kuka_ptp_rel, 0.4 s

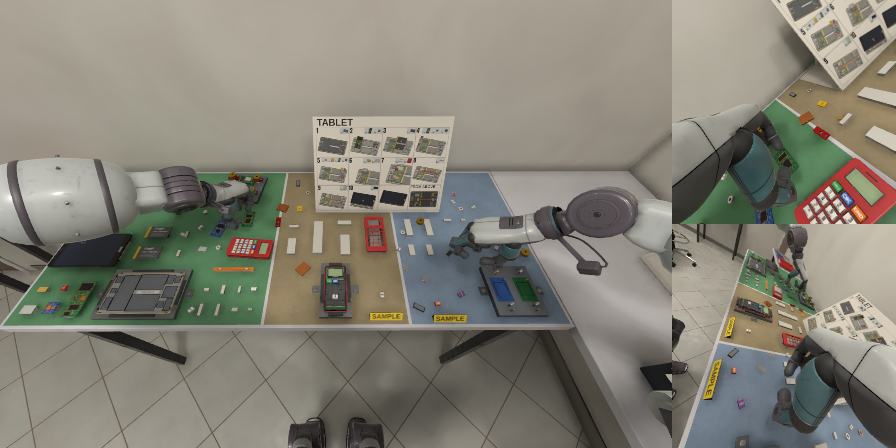R joints 78 89 -91 126 99 -39 -39, 431 -338 116, 1 0 -100, 43 90 0, 12, tips 24 35 133, 26 81 135, 9 54 93. L joints 93 66 -111 115 40 -41 58, 616 287 54, 0 1 -100, -96 27 0, 17, tips 24 -31 133, 26 -84 135, 9 -54 93. Torso joints 554. Base. Head 0 53. Camera 122 0 666, 60 0 -80, 0 -100 0

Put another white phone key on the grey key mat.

L: PTP_REL {A1 6.88, A2 -1.07, A3 -7.01, A4 -15.98, A5 30.77, A6 13.57, A7 -36.38}
L: GRIP(17.9)
